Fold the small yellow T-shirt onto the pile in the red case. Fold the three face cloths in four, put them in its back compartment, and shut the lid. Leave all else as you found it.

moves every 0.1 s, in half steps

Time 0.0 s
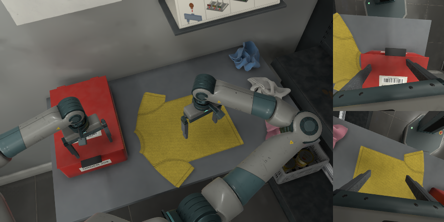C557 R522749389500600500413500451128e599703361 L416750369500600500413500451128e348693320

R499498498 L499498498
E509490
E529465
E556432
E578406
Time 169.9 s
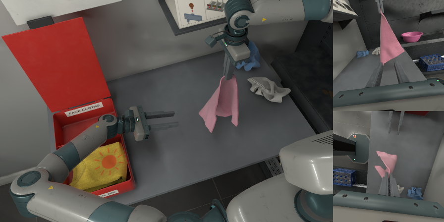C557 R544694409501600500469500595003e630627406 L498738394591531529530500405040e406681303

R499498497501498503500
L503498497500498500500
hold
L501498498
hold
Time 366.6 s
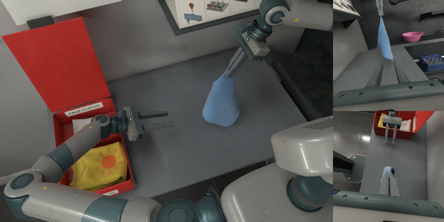C557 R545695413461592490471499596003e655651410 L492738394590531530531500405041e401683302

R489472476494494505500
hold
hold
hold
hold
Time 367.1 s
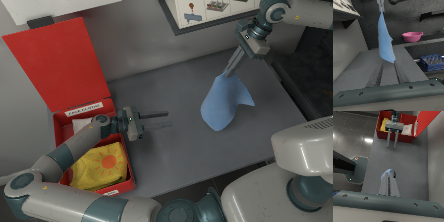C557 R544693411460591487469500595003e653650411 L492738394590531530531500405041e401683302

hold
R500500500
hold
hold
hold
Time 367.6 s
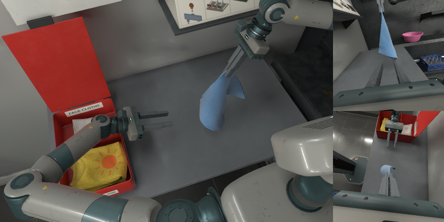C557 R544693411460591487469500595003e653651411 L492738394590531530531500405041e401683302

R503498499
hold
hold
hold
hold
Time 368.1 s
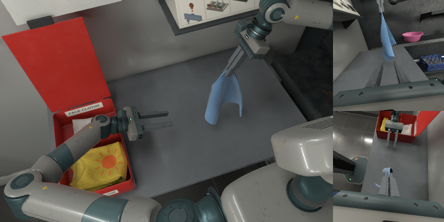C557 R544693411460591487469500595003e653651411 L492738394590531530531500405041e401683302

hold
hold
hold
hold
hold
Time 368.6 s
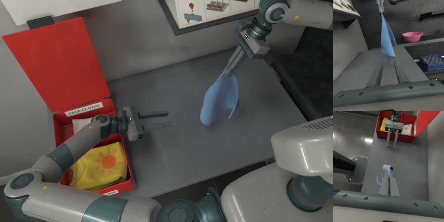C557 R544693411460591487469500595003e653651411 L492738394590531530531500405041e401683302

hold
hold
hold
hold
hold
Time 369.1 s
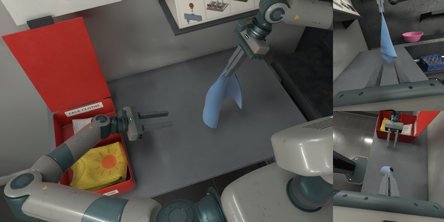C557 R544693411460591487469500595003e653651411 L492738394590531530531500405041e401683302

hold
hold
hold
hold
hold
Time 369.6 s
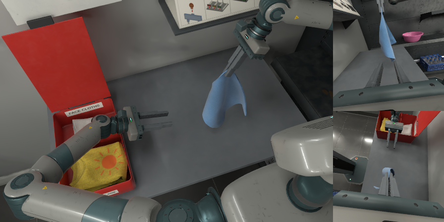C557 R544693411460591487469500595003e653651411 L492738394590531530531500405041e401683302

hold
hold
hold
hold
hold
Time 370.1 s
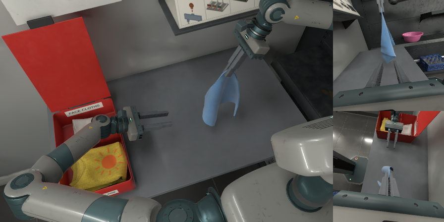C557 R544693411460591487469500595003e653651411 L492738394590531530531500405041e401683302

hold
hold
hold
hold
hold
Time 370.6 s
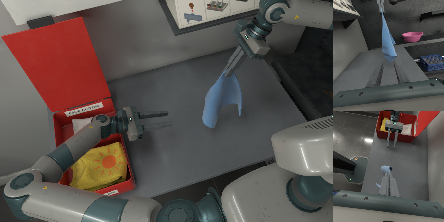C557 R544693411460591487469500595003e653651411 L492738394590531530531500405041e401683302

hold
hold
hold
hold
hold
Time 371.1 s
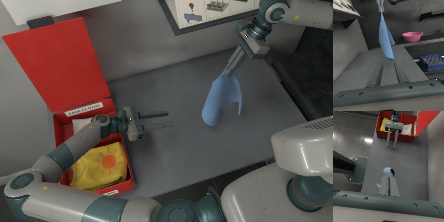C557 R544693411460591487469500595003e653651411 L492738394590531530531500405041e401683302

hold
hold
hold
hold
hold
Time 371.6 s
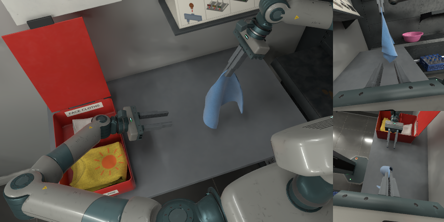C557 R544693411460591487469500595003e653651411 L492738394590531530531500405041e401683302

hold
hold
hold
hold
hold
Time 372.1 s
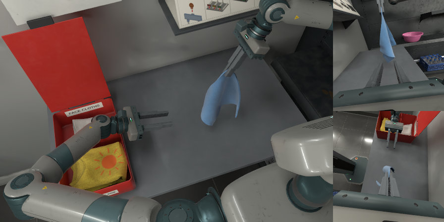C557 R544693411460591487469500595003e653651411 L492738394590531530531500405041e401683302

hold
hold
hold
hold
hold
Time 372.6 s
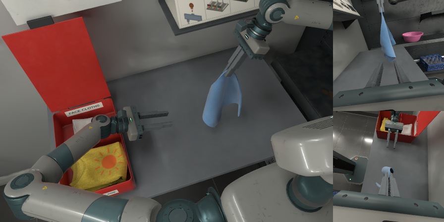C557 R544693411460591487469500595003e653651411 L492738394590531530531500405041e401683302

hold
hold
hold
hold
hold
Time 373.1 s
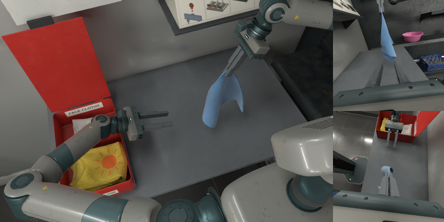C557 R544693411460591487469500595003e653651411 L492738394590531530531500405041e401683302

hold
hold
hold
hold
hold
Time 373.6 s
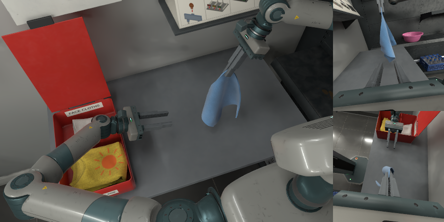C557 R544693411460591487469500595003e653651411 L492738394590531530531500405041e401683302

hold
hold
hold
hold
hold
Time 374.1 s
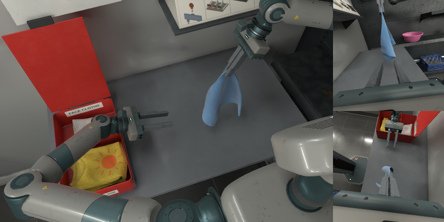C557 R544693411460591487469500595003e653651411 L492738394590531530531500405041e401683302

hold
hold
hold
hold
hold
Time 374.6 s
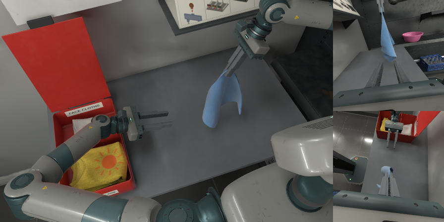C557 R544693411460591487469500595003e653651411 L492738394590531530531500405041e401683302

hold
hold
hold
hold
hold
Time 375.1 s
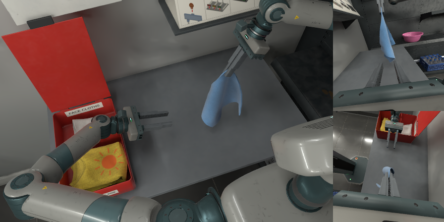C557 R544693411460591487469500595003e653651411 L492738394590531530531500405041e401683302

hold
hold
hold
hold
hold
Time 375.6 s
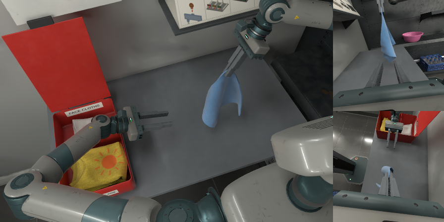C557 R544693411460591487469500595003e653651411 L492738394590531530531500405041e401683302

hold
hold
hold
hold
hold
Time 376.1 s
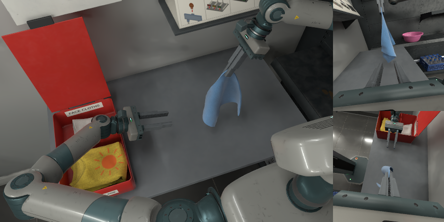C557 R544693411460591487469500595003e653651411 L492738394590531530531500405041e401683302

hold
hold
hold
hold
hold
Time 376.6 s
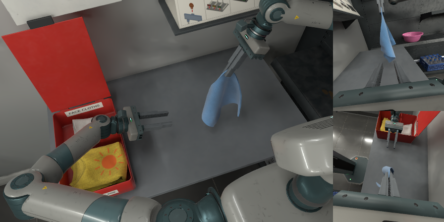C557 R544693411460591487469500595003e653651411 L492738394590531530531500405041e401683302

hold
hold
hold
hold
hold
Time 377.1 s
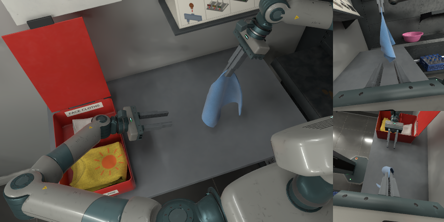C557 R544693411460591487469500595003e653651411 L492738394590531530531500405041e401683302

hold
hold
hold
hold
hold
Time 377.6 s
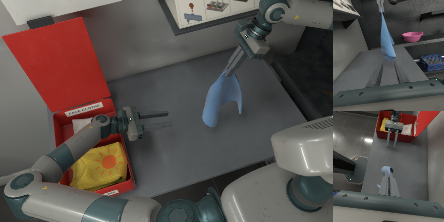C557 R544693411460591487469500595003e653651411 L492738394590531530531500405041e401683302

hold
hold
hold
hold
hold
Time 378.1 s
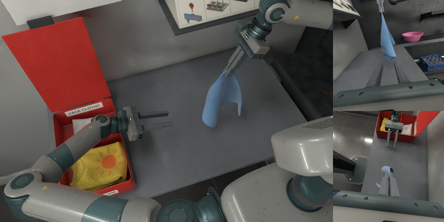C557 R544693411460591487469500595003e653651411 L492738394590531530531500405041e401683302

hold
hold
hold
hold
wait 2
R501498498500504500500 L507498498
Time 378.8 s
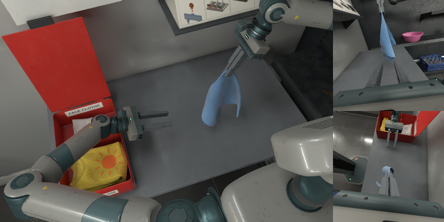C557 R544693411460591487469500595003e653651411 L492738394590531530531500405041e401683302

R500498500500510500500 L512498495501498498500
R497496501500518500500 L521498494501498496500
R497496501499524502500 L525498493501496496500
R497496501499526502500 L530498492501496496500
R497496503500528500500 L530498492501496496500
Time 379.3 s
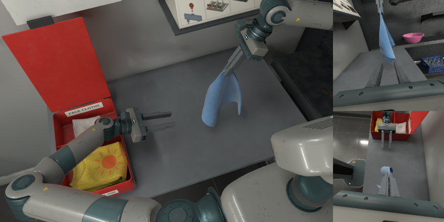C557 R543693412459591492480500598003e654650410 L495738394590529531532500405041e401684301

R497496503500528500500 L530498492501496496500
R496494505500528500500 L528498492501496496500
R497496503500528500500 L528498492504496495500
R497496503500528500500 L530498492504498495497
R497496503500528500500 L530498492501498496500
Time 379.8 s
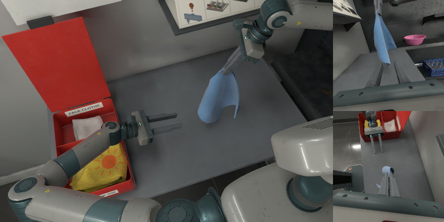C557 R542692413458591501502500600003e654647410 L501738392590525534535500406038e402688300

R497496503502528501500 L529498494501496496500
R497496503502528501500 L530498492501496496500
R499496504502528501500 L530498492501496496500
R499494504500528500500e491484501 L528498492503496497500
R499496504500530500500 L528498492502496494500
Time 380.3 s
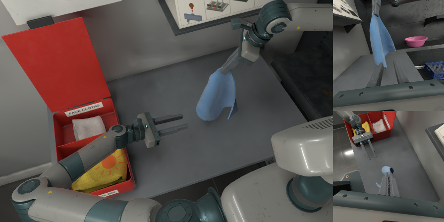C557 R541692414459591510522499597003e652645410 L507738391590523537538500407038e403691300

R499496504500530500500 L528498492
R497496503500528500500 L530498492501496496500
R497496503500528500500 L529498494503496497500
R497496503500528500500 L530498492503496497500
R499496504502528501500 L528500492502496494500
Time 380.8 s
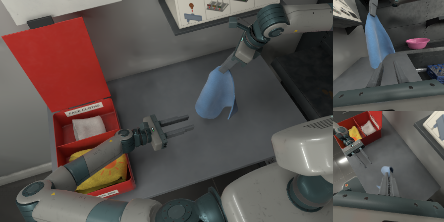C557 R540692416462591518542500591003e650642411 L513738390590519540540500409038e404695300

R499496504502528501500 L528498492
R501496504502528501500 L528498492502496494500
R499494502500528500500 L529498494
R499494502500528500500 L530500492503496497500
R499496502500528500500e480482502 L527498494503496497500
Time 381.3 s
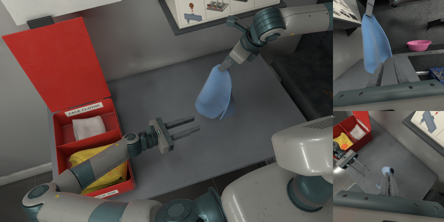C557 R540691417467591526560499580003e646639411 L519738389589516542543500409038e406700299

R499498502500524500500 L523498493
R500498500500518500500 L518498495501498496500
R500496500
L507498498
hold
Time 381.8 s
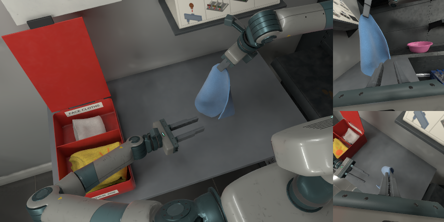C557 R539691417470591529569500572003e643637412 L522738388589514544544500410038e407703299

hold
R503498497
hold
hold
hold
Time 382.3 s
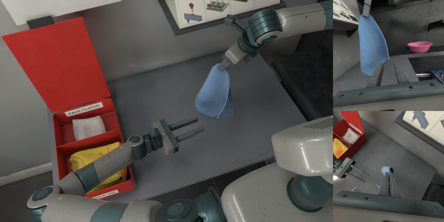C557 R539691417470591529569500572003e643637412 L522738388589513544544500410038e407703299

hold
hold
hold
hold
hold
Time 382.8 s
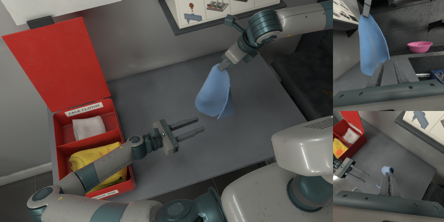C557 R539691417470591529569500572003e643637412 L522738388589513544544500410038e407703299

hold
hold
hold
hold
hold
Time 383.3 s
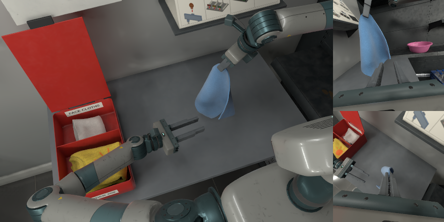C557 R539691417470591529569500572003e643637412 L522738388589513544544500410038e407703299

hold
hold
hold
hold
hold
L512498502500500500497
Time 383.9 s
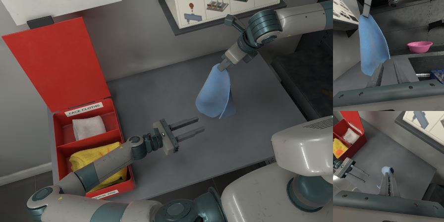C557 R539691417470591529569500572003e643637412 L522738388589514544544500410038e407703299

L525498506
L545500512500498500500
L554500516
L561500521501498498500
L562500523503498499496
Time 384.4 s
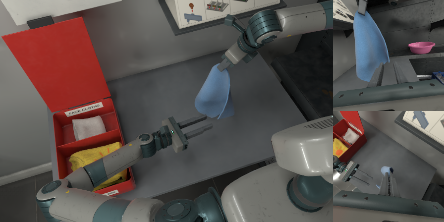C557 R539691417470591529569500572003e643637412 L532738391589513544545500410031e411707305

L562502523
L561504525
L559504527500498500500
L557506526500498500497
L548504521
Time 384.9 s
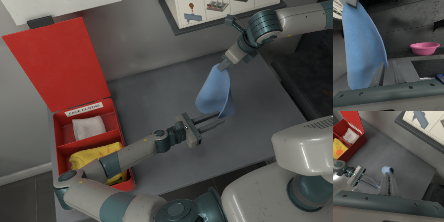C557 R539691417470591529569500572003e643637412 L544740397588512545546500411028e418713315

L536504518
hold
L510500503
hold
hold
L501498498
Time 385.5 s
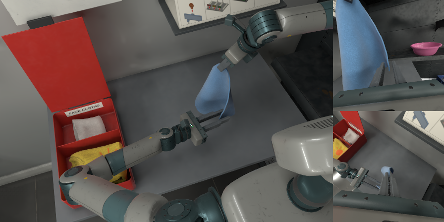C557 R539691417470591529569500572003e643637412 L548740399588512546546500411028e421714319

hold
hold
hold
L498498499
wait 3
L501498498500500500472
hold
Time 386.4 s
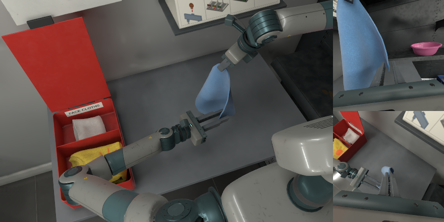C557 R540691417470591529569500572003e643637412 L548740399588512545546500411025e421714319

hold
hold
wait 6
Le504510495
hold
Le507518490
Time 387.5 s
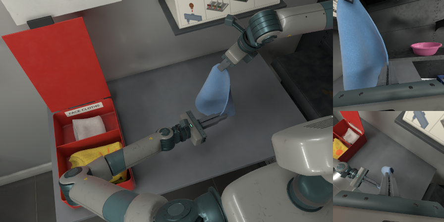C557 R540691417470591529569500572003e643637412 L548740399588512545546500411003e421715319

hold
Le508518488
hold
Le509524486
hold
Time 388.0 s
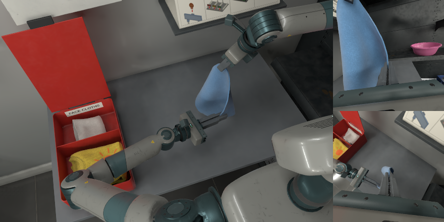C557 R540691417470591529569500572003e643637412 L548740399588512545546500411003e422718317

Le515534479
Le518538476
Le522546469
Le527552466
Le535558463
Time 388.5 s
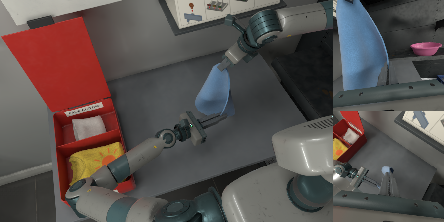C557 R540691417470591529569500572003e643637412 L548740399588512545546500411003e425725311

R501498498500502500500 L501498498500500500500e537558461
R505500497497508501500 L494498494499500504500e521536471
R508502496493516502500 L484498491498500508500e500506485
R512504495489524503500 L475494486494502513500e475474501
R514504494486530504500 L467492484492502519500e462454507
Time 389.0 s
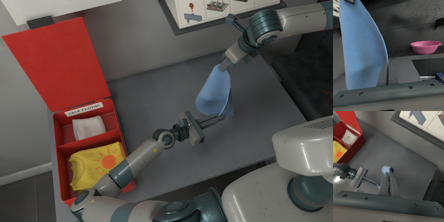C557 R540691417471591528574503567003e643637412 L545740398588516545545500411003e428731306

R517506493484534504500 L464492482491502522500e457446510
R518506491484536504500 L464490481491504522500
R518508491482538503500 L464490481491504522500
R516508490482538503500 L464490482491504522500
R515510492482536503500 L465488483491502522500
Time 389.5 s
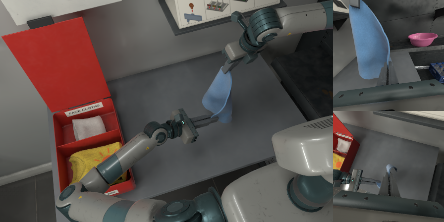C557 R544693416476594524589512544003e644638412 L537738394585533541543501410003e419720307

R514512490484536504500 L465488483491502522500
R514512490484536504500 L467486484491504522500
R514512488484536505500 L465486483491504522500
R514514488482536505500 L467486486491504522500
R514514488482536505500 L467486486491504522500
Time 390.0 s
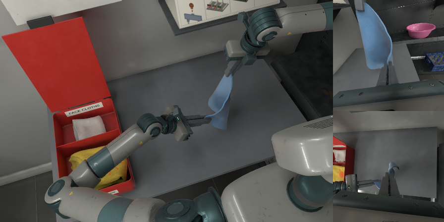C557 R546696414478596519596518520003e645640412 L530736392580547537541502409003e414711309

R512516487482536503500 L469484486491504522500
R512514487482538503500 L469484486491504522500
R510516486484538504500 L469484486491502522500
R510516486484536504500e511508499 L469484486491502522500
R510516486484536505500 L471482487491502522500
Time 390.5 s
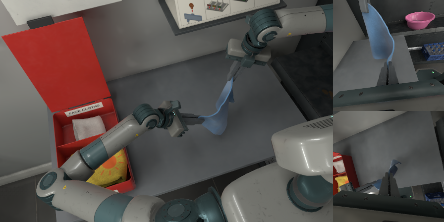C557 R549700411480597512597522488003e646642412 L522733389570563532539503408003e411702312

R510516486482536505500 L471482487491504522500
R511518485482536505500 L470482489491504522500
R509520484482536503500 L470482489491504522500
R509518484482536503500 L472480489489504522500
R507518483482536503500 L472480489489504522500
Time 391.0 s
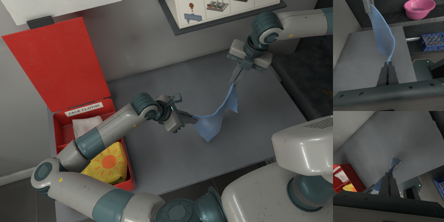C557 R550704409479598505590521463003e649645411 L516730387561575526537503407003e410694318

R507518483484536505500 L472478489491504522500
R507520483484536505500 L472480489490502524500
R507520483484538505500 L472478489490502524500
R507522483482538503500 L474478490490502524500
R507522483482536503500 L475476492491504522500e508456536
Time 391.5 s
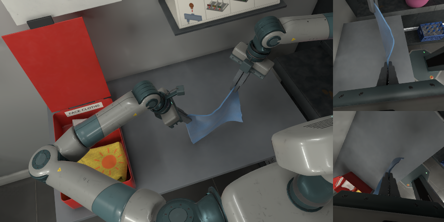C557 R552709406476597499574517435003e653649411 L509725385546587519535502406003e411685324

R505524483482536503500 L475476492491504522500
R504522480482536505500 L475476492491504522500
R502524480482536505500 L476476490491504522500
R502524480482536505500e516516495 L478474491491502522500
R502524480484536504500e512514495 L479474494491502522500
